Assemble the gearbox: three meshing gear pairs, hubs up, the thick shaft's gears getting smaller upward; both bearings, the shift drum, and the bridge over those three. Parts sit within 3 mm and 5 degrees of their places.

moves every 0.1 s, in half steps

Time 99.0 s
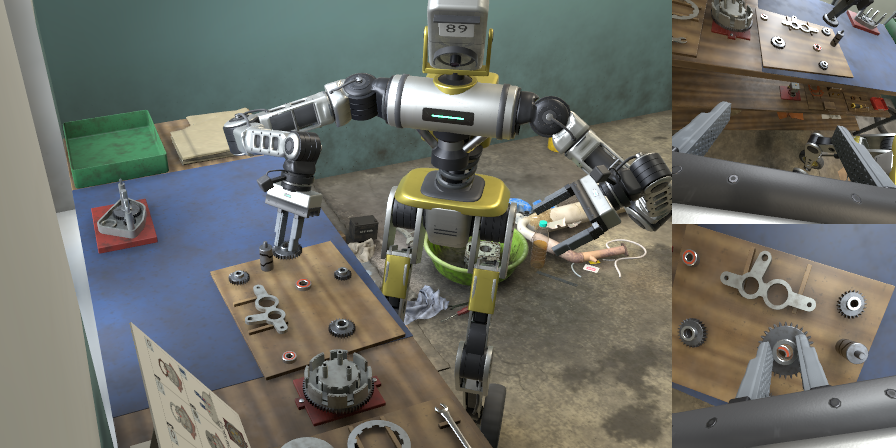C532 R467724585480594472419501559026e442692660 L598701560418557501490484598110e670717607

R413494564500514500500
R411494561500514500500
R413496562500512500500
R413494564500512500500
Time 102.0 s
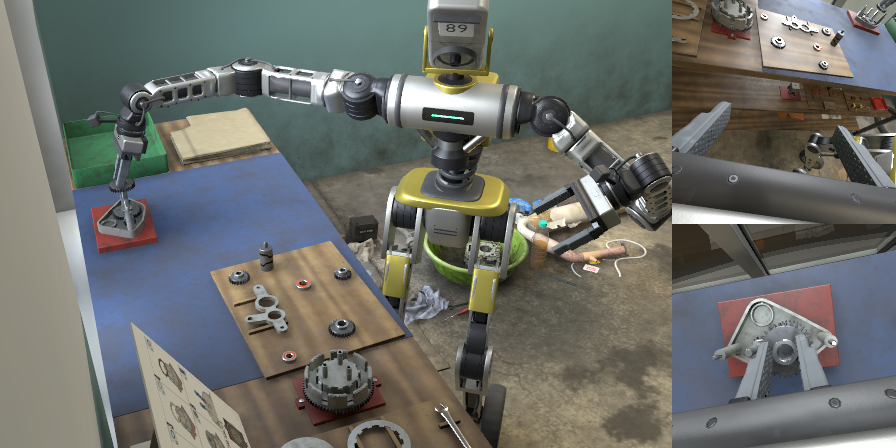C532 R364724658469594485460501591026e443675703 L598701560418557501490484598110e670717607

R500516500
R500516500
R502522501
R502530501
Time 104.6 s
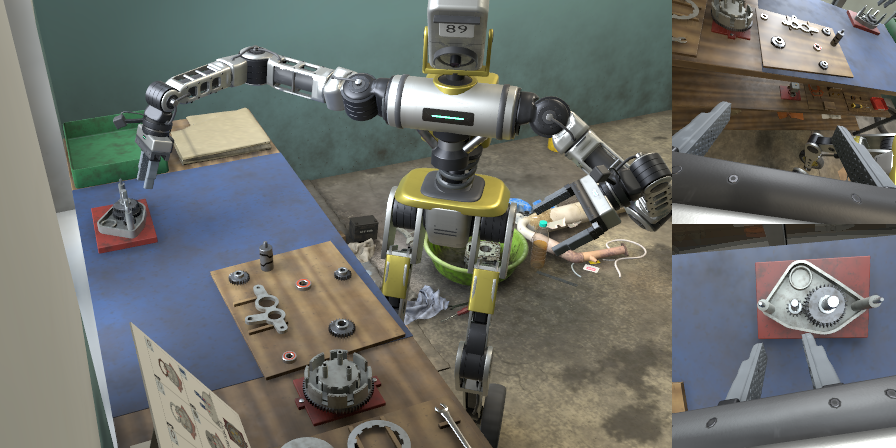C532 R385720647471594482448500585039e447670713 L598701560418557501490484598110e670717607

R601516448501484498500
R601518448501484498500
R603518447501484498500
R603516449501486498500e495510495
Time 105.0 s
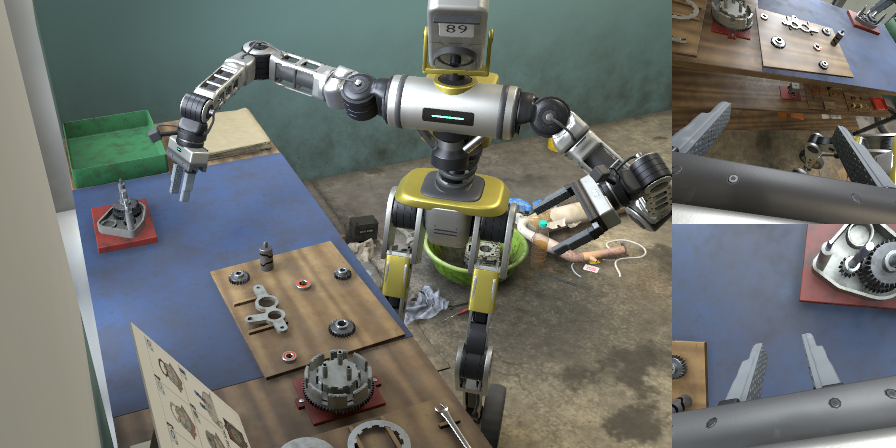C532 R407723636473594479438500579039e448668714 L598701560418557501490484598110e670717607

R601516448501486498500
R601514448501484498500
R600516450501484498500
R602516451501484498500
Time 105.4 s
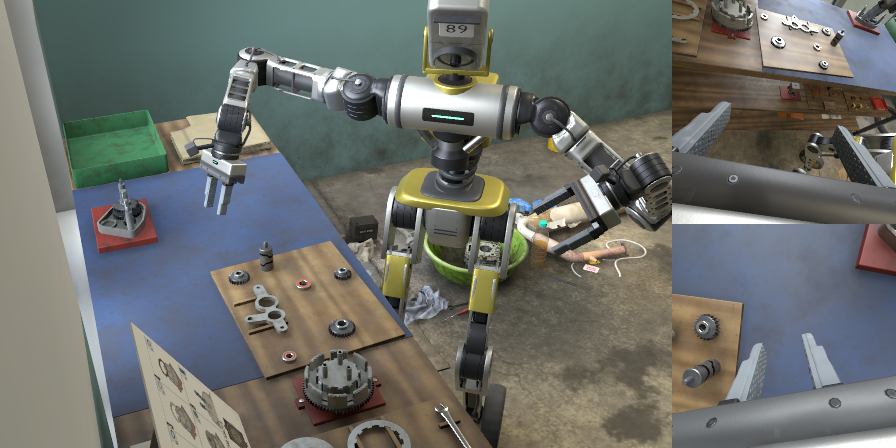C532 R429726625476594477430500571039e446671710 L598701560418557501490484598110e670717607

R602516451501486498500
R602514451500486500500
R602514453500486500500
R602514453501484498500
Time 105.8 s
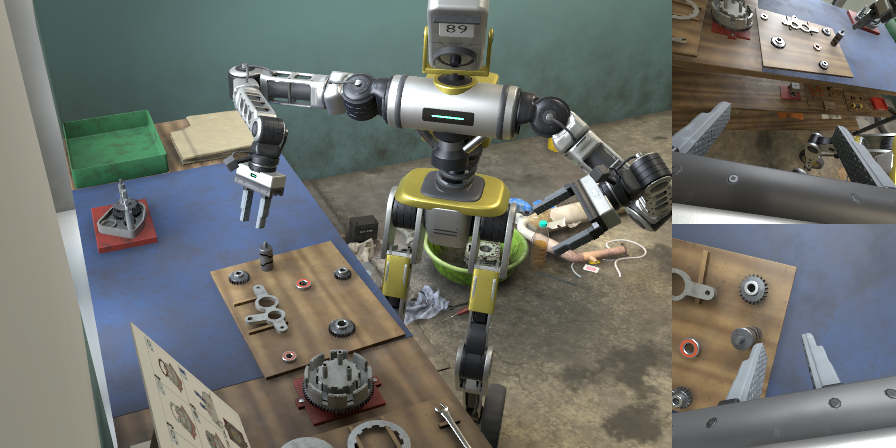C532 R452730615479594475422499563039e441679697 L598701560418557501490484598110e670717607

R602514453501484498500
R602516453501486498500
R603516455500486500500e504550393
R603516455500486500500e513544390
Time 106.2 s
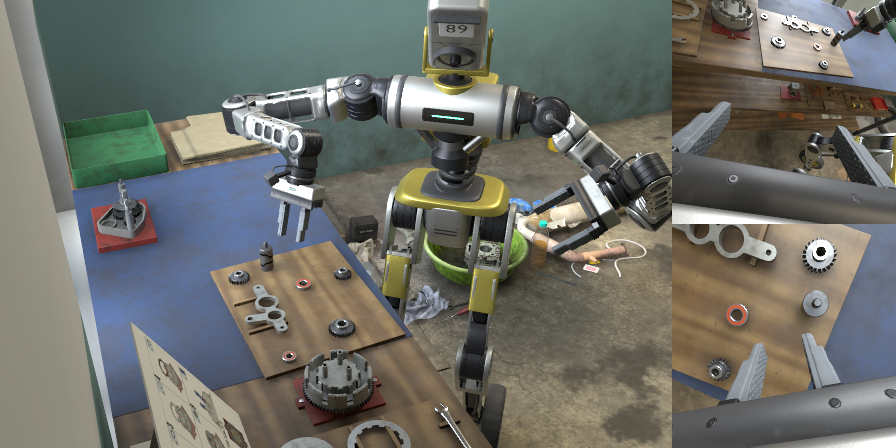C532 R474733605483595473416500554039e440691676 L598701560418557501490484598110e670717607

R601516455500484500500
R596520457501486498500
R586522463501488498500
R563524475500490500500
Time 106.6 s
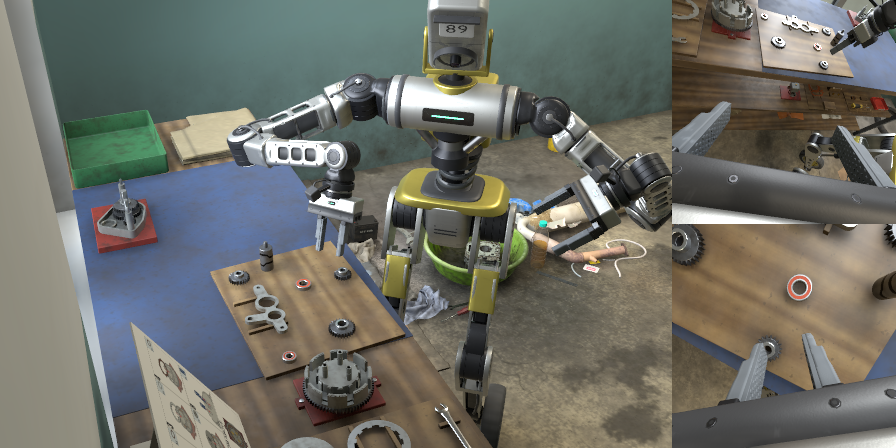C532 R495737596486595472411500545039e446700654 L598701560418557501490484598110e670717607

R535522487500492500500
R514514495
hold
hold
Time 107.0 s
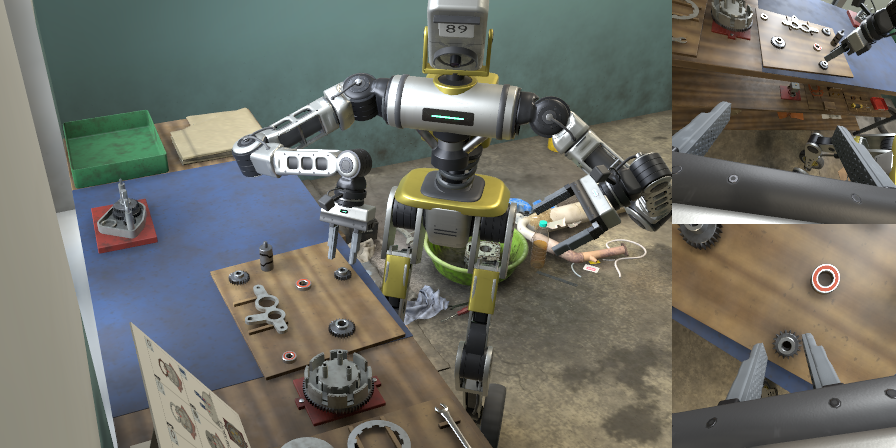C532 R500740594487595471409500542039e449702650 L598701560418557501490484598110e670717607

hold
R500508500
R500518500
R500528500
R500532500
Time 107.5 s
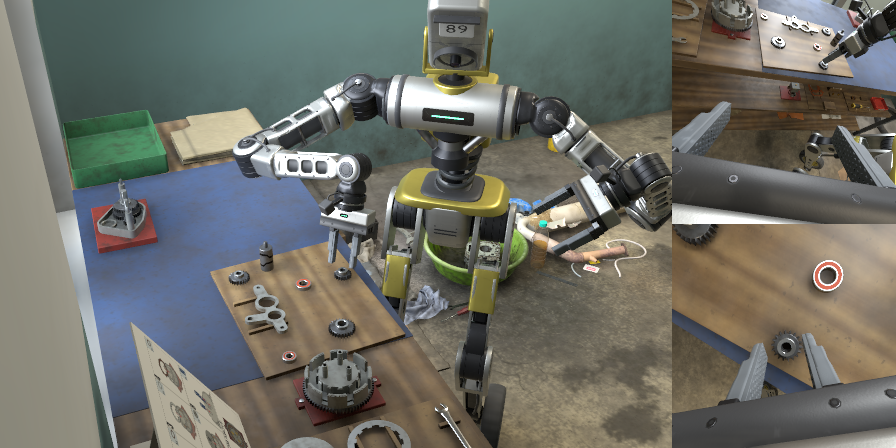C532 R500744594487595471409500542039e449704651 L598701560418557501490484598110e670717607

R500528500
R500518500
R498508499
hold
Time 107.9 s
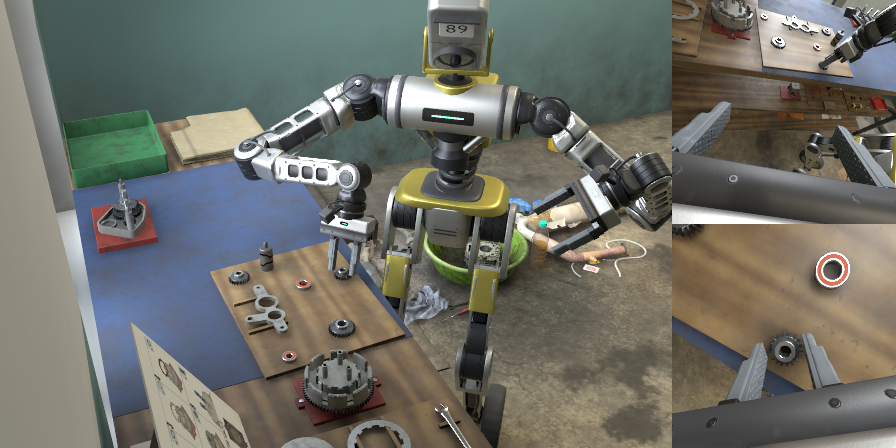C532 R500748594487595471409500542039e449705652 L598701560418557501490484598110e670717607

hold
R502500501498500499461
hold
R500500500
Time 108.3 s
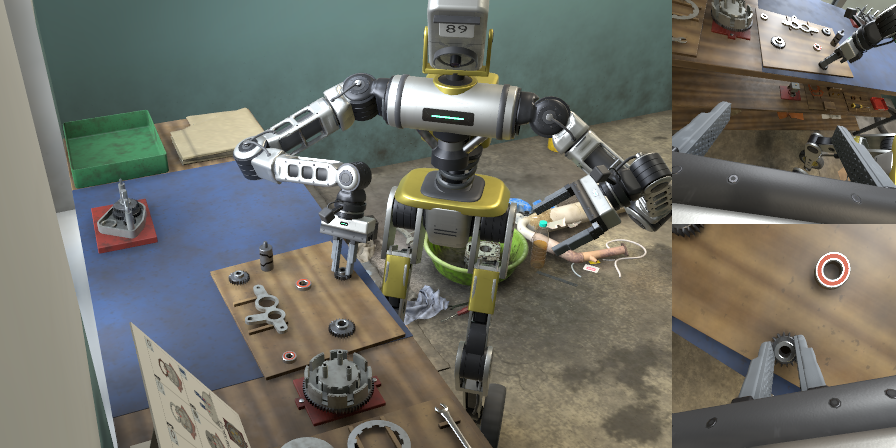C532 R500748594487595471409500542021e449705652 L598701560418557501490484598110e670717607

hold
hold
hold
R498480499500502500500
R493458502500504500500
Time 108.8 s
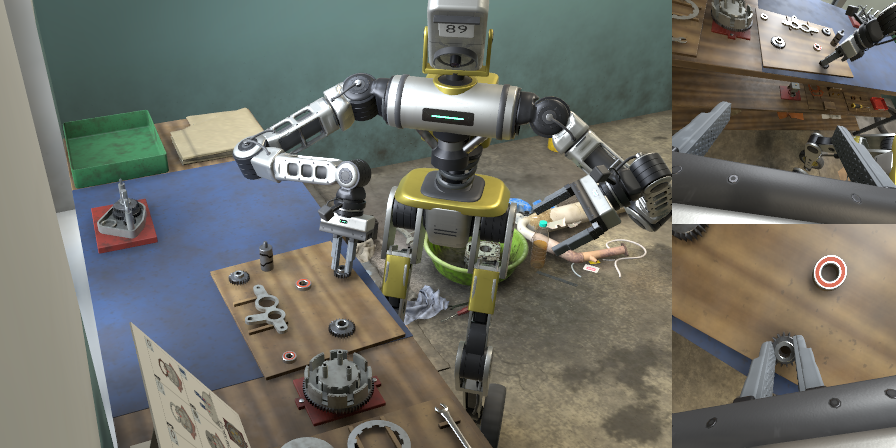C532 R499745594487595471410501543021e449705652 L598701560418557501490484598110e670717607

R477434510500508500500
R452422518500512500500
R427432526500512500500
R410452534502512501500
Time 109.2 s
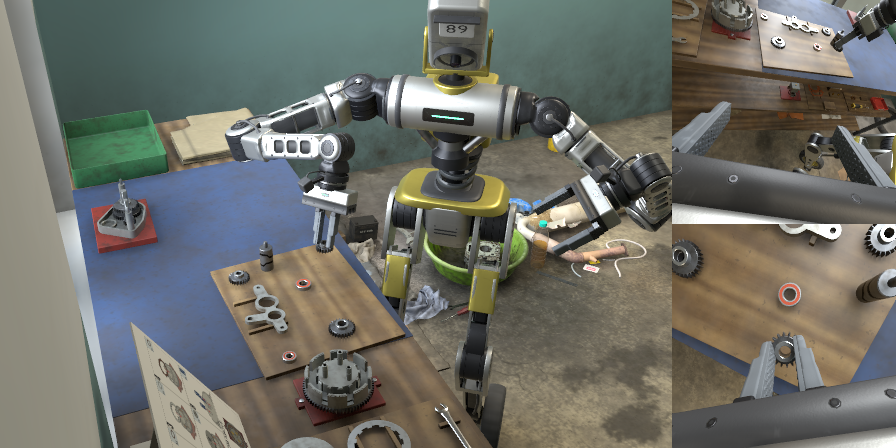C532 R487731599485595472413501550021e444697658 L598701560418557501490484598110e670717607

R400470540502514501500
R398482541500514500500
R398488541500514500500
R396490540500514500500
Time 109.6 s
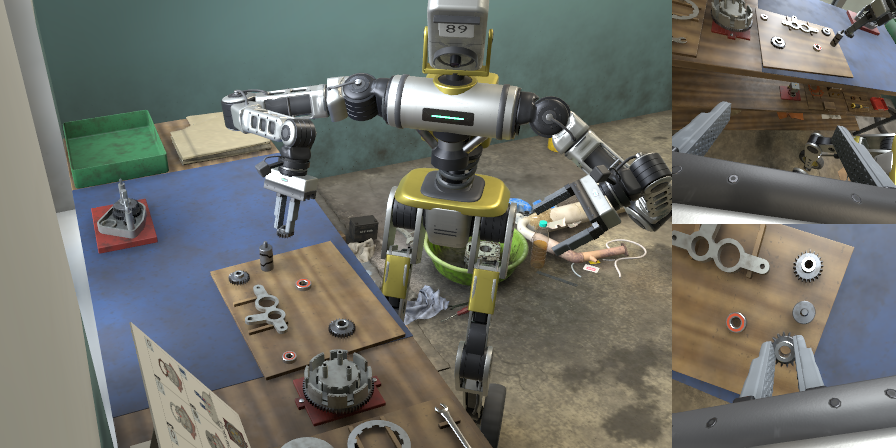C532 R465727607482595474419501559021e439688681 L598701560418557501490484598110e670717607

R396492540500514500500
R395492542499514502500
R395490542499514502500
R397490543500512500500
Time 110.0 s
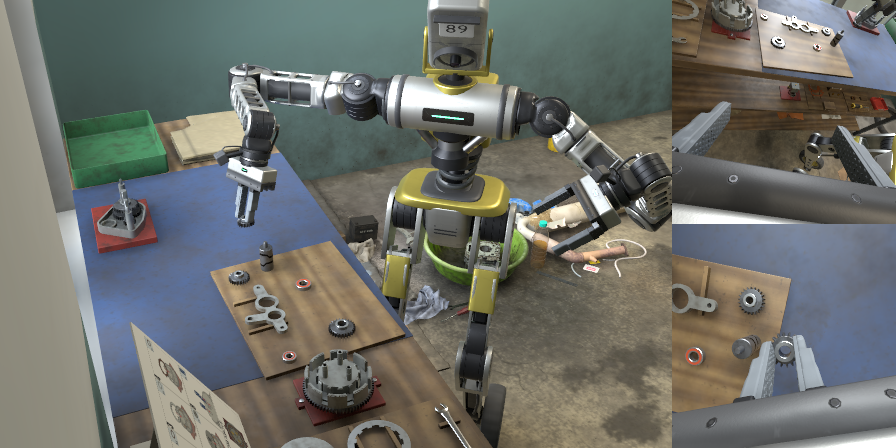C532 R442725616479595476426501567021e441677699 L598701560418557501490484598110e670717607

R397490543500512500500
R397490543500514500500e515480537
R397492543500514500500
R397492543499514502500
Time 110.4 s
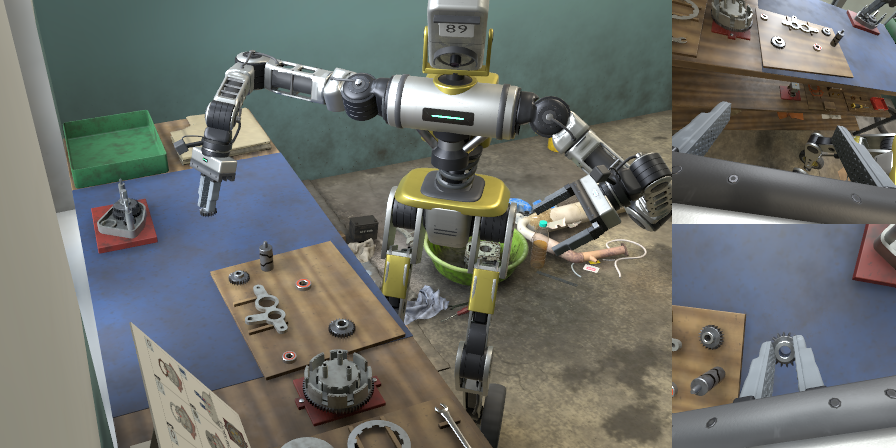C532 R419723626477595478433501574021e445672708 L598701560418557501490484598110e670717607

R397492543501514502500
R397490543502514501500
R397490543500514500500
R397490543499514502500
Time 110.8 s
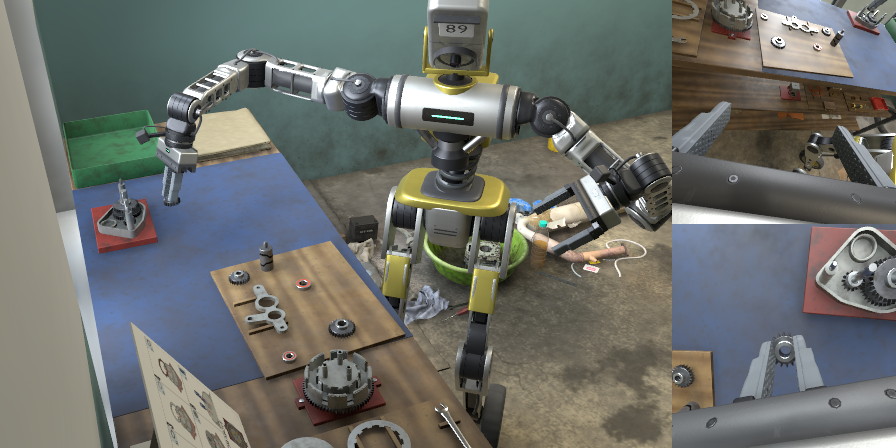C532 R396721635475595481441501581021e445671709 L598701560418557501490484598110e670717607

R397492543499514502500
R398494541499514502500
R402500540499512502500
R412508536502512501500
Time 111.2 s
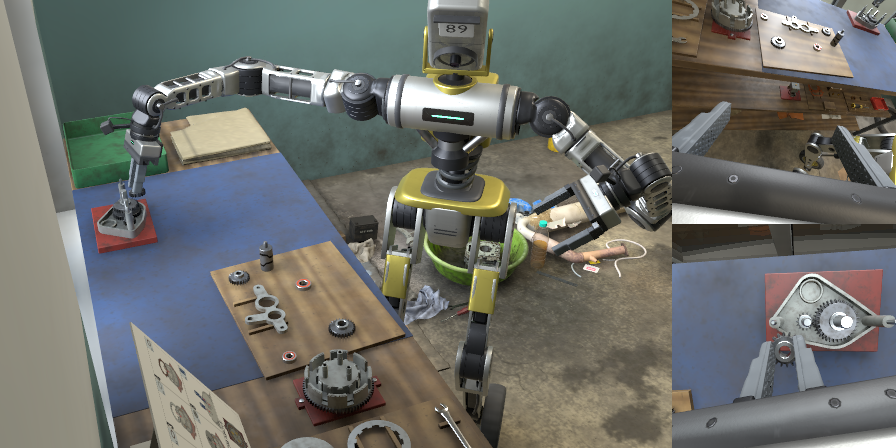C532 R375721644473595483449501586021e443674703 L598701560418557501490484598110e670717607

R439516525502510501500
R468518512
R486510505499502502500
R498504499
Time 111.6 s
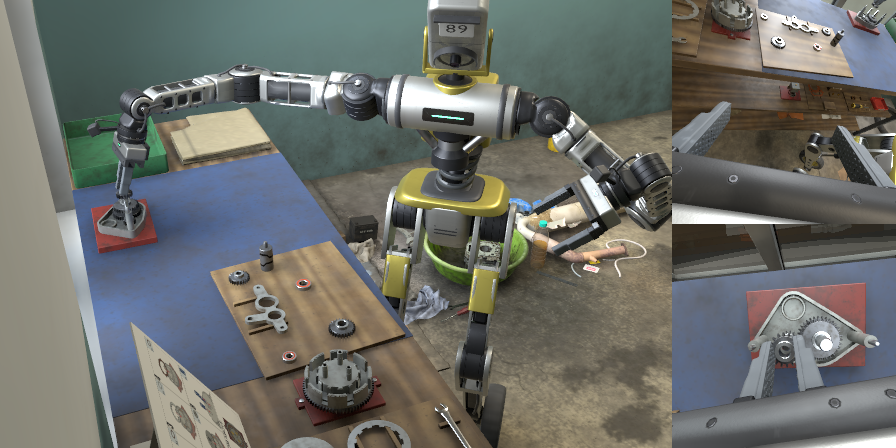C532 R368724647472595484452501588021e441678698 L598701560418557501490484598110e670717607

hold
hold
R500506500
R500514500
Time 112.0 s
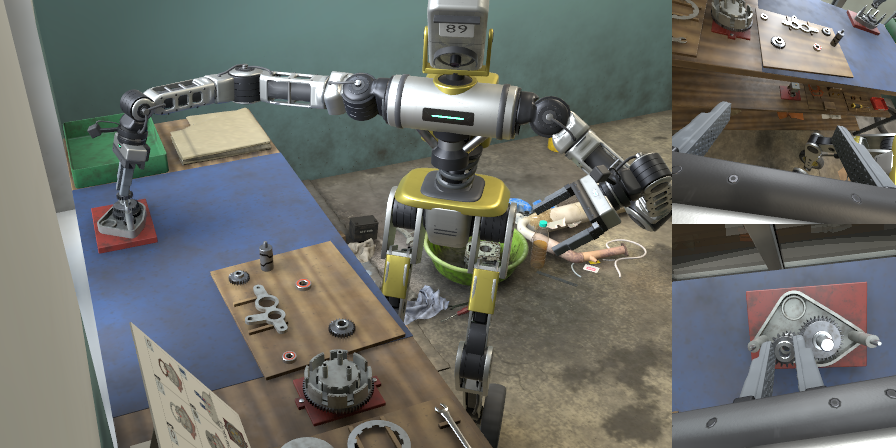C532 R368725647472595484452501588021e441678698 L598701560418557501490484598110e670717607

R500518500
R500518500
R500522500
R500528500
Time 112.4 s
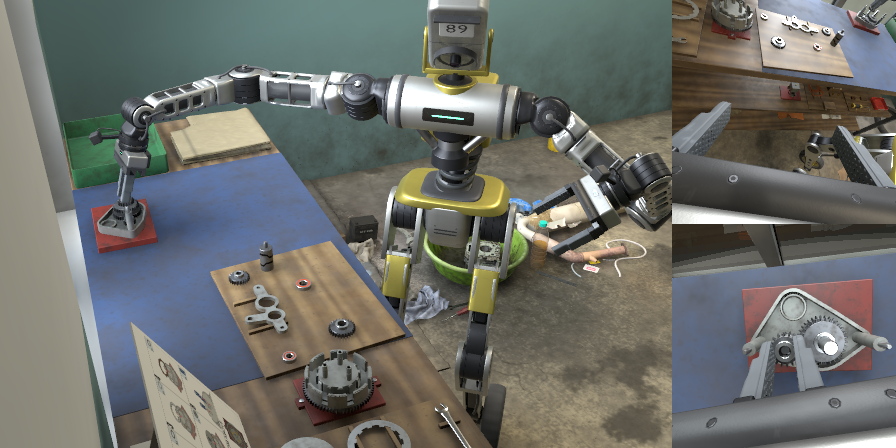C532 R368730647472595484452501588021e441678699 L598701560418557501490484598110e670717607

R500534500
R500536500
R502528499
R502520501
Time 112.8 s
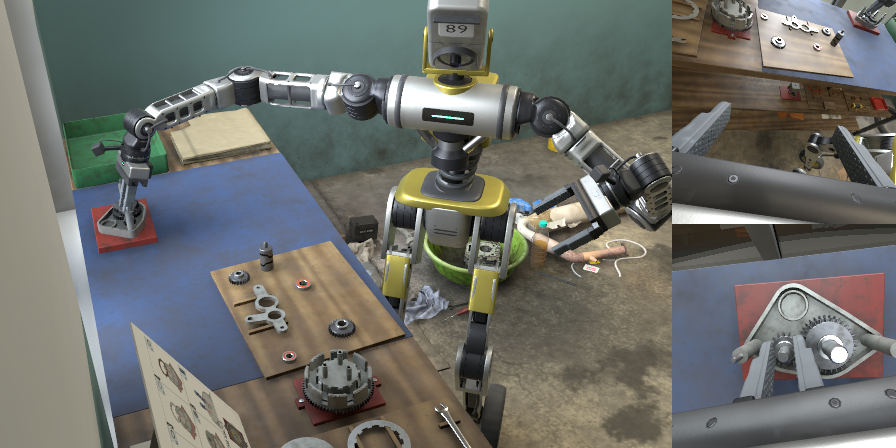C532 R368736647472595484452501588021e441678698 L598701560418557501490484598110e670717607

R500514500
R500512500
R500508500
hold
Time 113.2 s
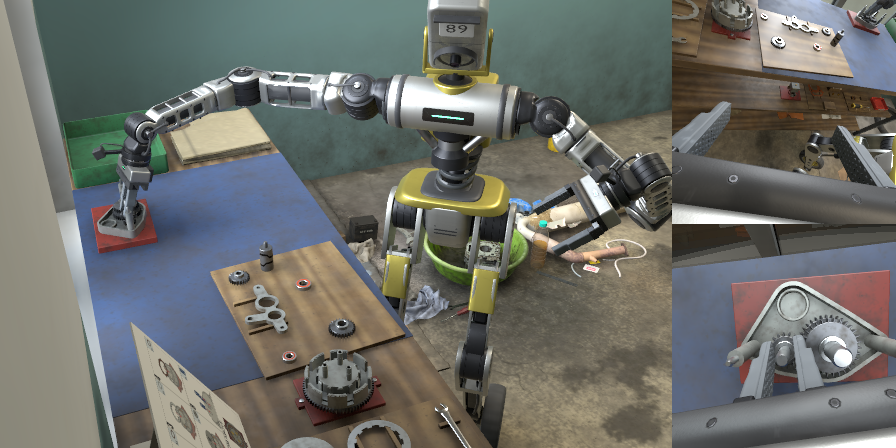C532 R368738647472595484452501588021e441679698 L598701560418557501490484598110e670717607

hold
R500502500500500500510
R500502500500500500508
hold
